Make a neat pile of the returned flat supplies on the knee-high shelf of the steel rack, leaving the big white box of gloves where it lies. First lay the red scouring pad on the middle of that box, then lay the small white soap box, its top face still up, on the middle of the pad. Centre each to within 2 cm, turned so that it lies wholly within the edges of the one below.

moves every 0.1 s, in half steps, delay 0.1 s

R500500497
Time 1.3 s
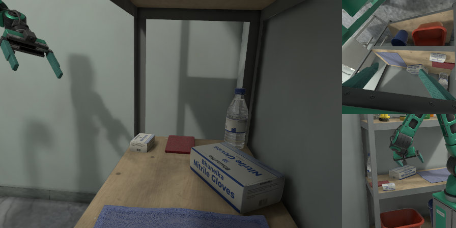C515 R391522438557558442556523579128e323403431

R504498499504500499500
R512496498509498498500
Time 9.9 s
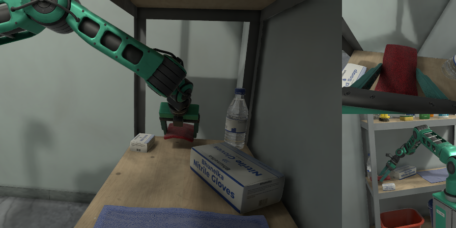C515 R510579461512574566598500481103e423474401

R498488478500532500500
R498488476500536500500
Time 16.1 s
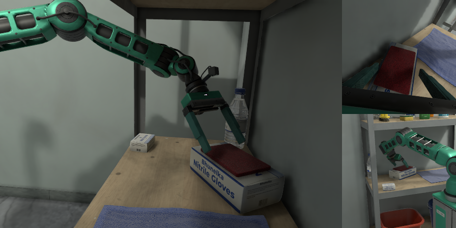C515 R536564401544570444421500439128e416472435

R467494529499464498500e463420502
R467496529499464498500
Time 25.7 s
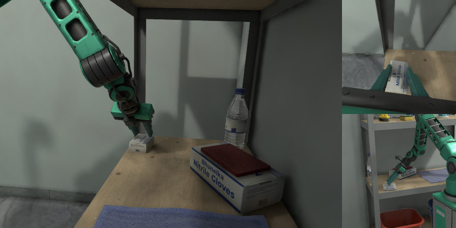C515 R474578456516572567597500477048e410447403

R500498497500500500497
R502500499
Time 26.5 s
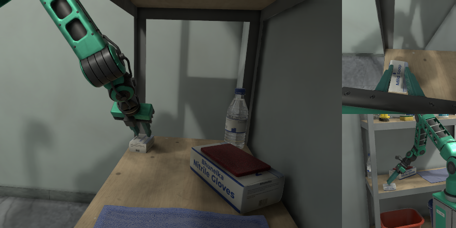C515 R474578456516572567597500477036e410447403

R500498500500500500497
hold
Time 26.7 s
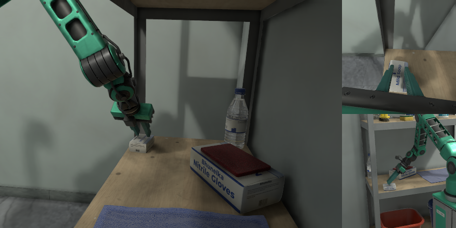C515 R474578456516572567597500477033e409447403

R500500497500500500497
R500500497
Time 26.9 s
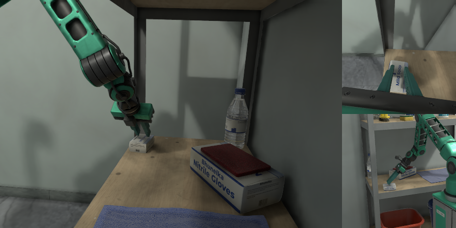C515 R474578456516572567597500477030e409447403

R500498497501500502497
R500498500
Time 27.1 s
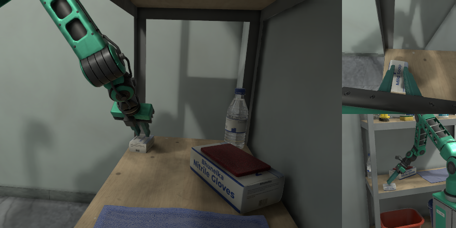C515 R474578456516572567597500477024e410447403

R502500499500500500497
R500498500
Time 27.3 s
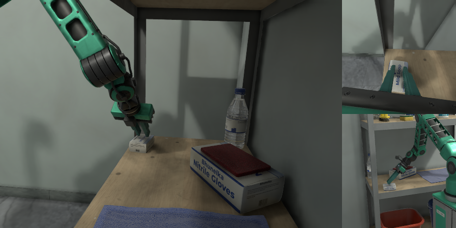C515 R474578456515572567597501477021e410448403

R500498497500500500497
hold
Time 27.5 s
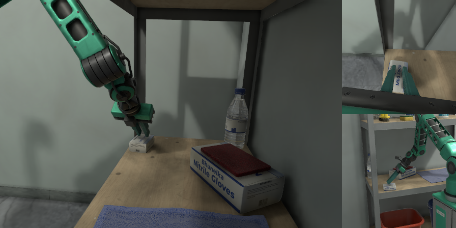C515 R474578456516572567597500477021e410447403

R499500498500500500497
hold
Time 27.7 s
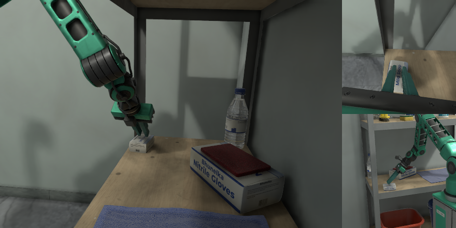C515 R474578456516572567597500477018e410447403

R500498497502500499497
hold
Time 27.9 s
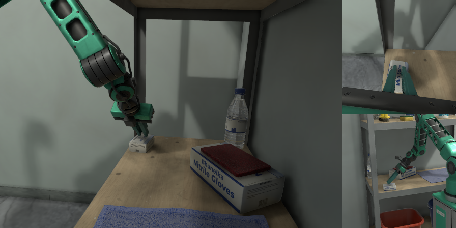C515 R474578456516572567597500477012e410447403

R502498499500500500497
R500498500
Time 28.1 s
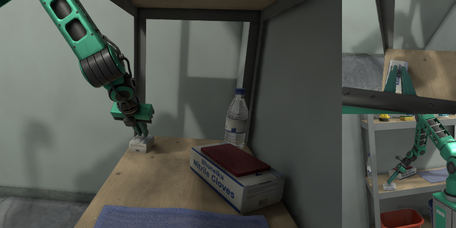C515 R474578456516572568597500477012e410448402

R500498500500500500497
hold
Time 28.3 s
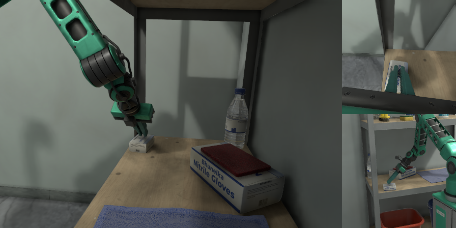C515 R474578456516572567597500477008e410447403

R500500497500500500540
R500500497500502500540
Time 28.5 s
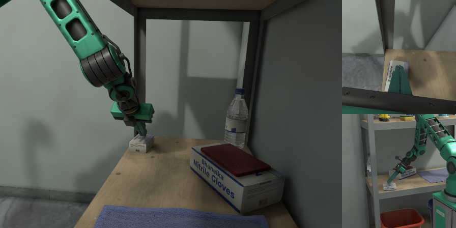C515 R474578456516572567597500477001e410447403

R500498497500502500540
R500498500500500500540
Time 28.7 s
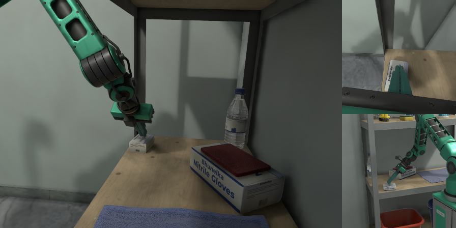C515 R474578456516572567597500477001e409447403

R500500497500500500540
R500500497501500502540
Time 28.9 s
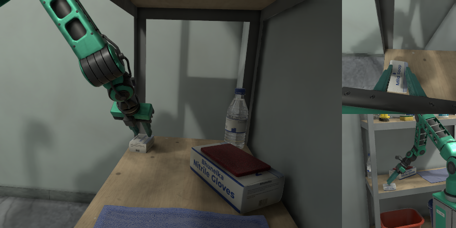C515 R474578456516572567597500477056e409447403

R500498497501500502522
hold
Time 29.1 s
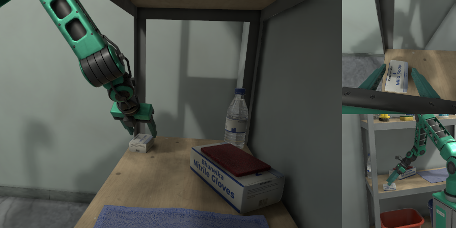C515 R474578456516572567597501476092e410447403

hold
hold
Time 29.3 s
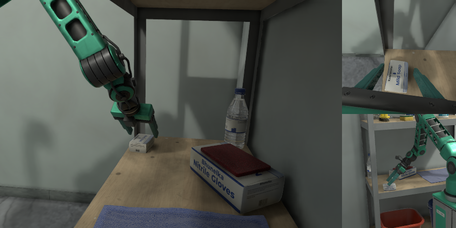C515 R474578456516572567597501476092e410447403

R500506500499498498497
R500516500
R499528498
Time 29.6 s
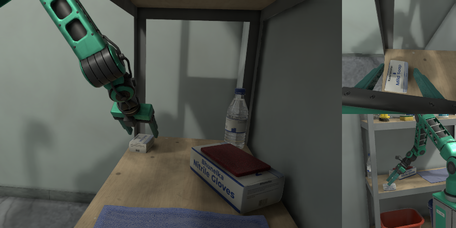C515 R474578456516572567597500477092e410448403

R500532497
R499532498
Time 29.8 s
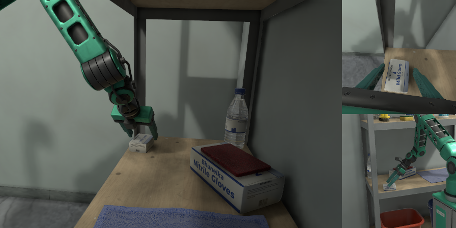C515 R474581456516572567597500477089e411450403

R499524498
R499516498
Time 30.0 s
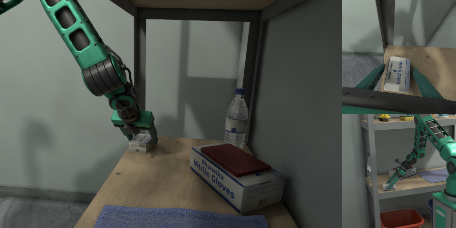C515 R474585456516572567597500477089e413453403

R502508499
R502502499502498499500
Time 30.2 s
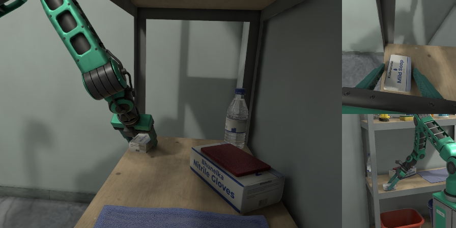C515 R474587456516572567597500477089e414454403

hold
R499500498500500500500
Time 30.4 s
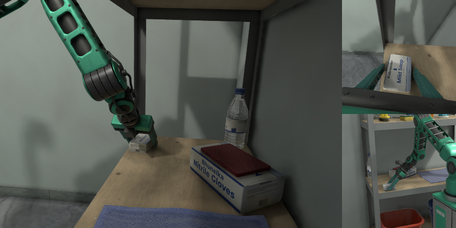C515 R474587456515572568598499478089e414454403

R499500498500500500497
hold
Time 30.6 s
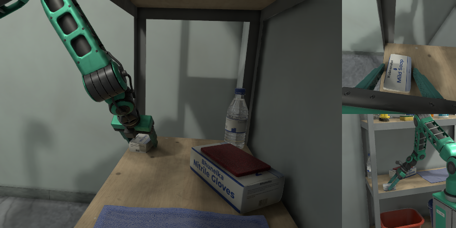C515 R474588456516572567598499478089e414454403

hold
hold
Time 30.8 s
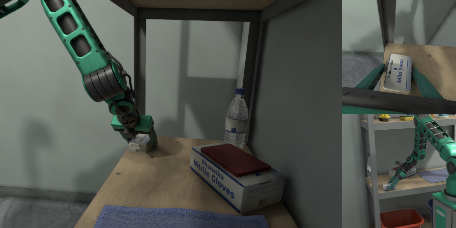C515 R474588456516572568598499478089e414454403

hold
R500498500500500500497
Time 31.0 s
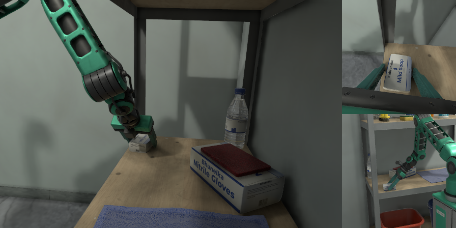C515 R474588456516572568598499478086e414454403

hold
R500498497500500500497
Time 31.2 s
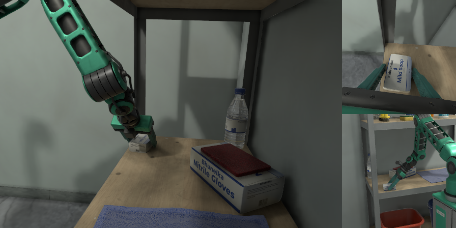C515 R474588456516572568598499478083e414454403

hold
R500498497500500500497
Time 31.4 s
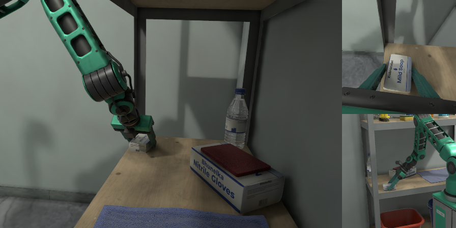C515 R474587456516572567598499478080e414454403

hold
R500500500500500500497
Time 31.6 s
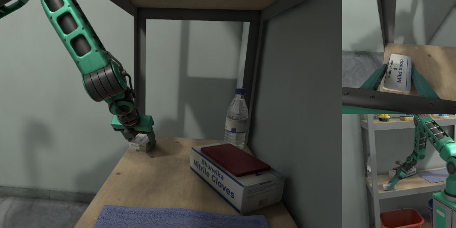C515 R474587456516572567598499478077e414454403

hold
R500498497500500500497
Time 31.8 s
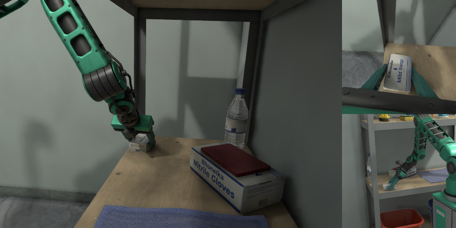C515 R474588456516572567598499478074e414454403

R500498497
R500498497501500502497
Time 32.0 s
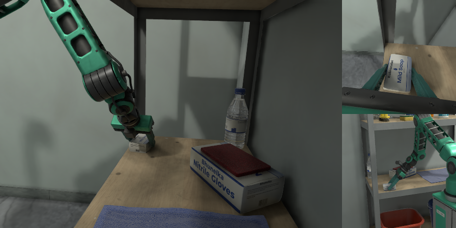C515 R474588456516572567598499478071e414454403

hold
R500500500500500500497
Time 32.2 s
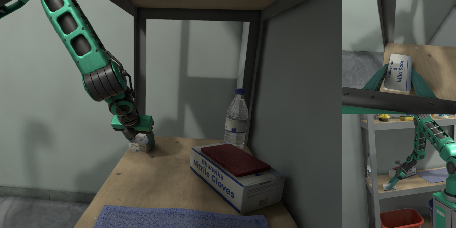C515 R474587456515572567598500478069e414454403

R500500500
hold
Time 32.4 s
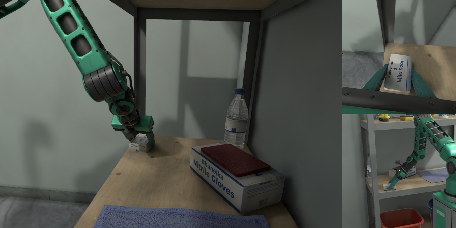C515 R474587456515572568598500478068e414454403

hold
hold
R499492498500502500500
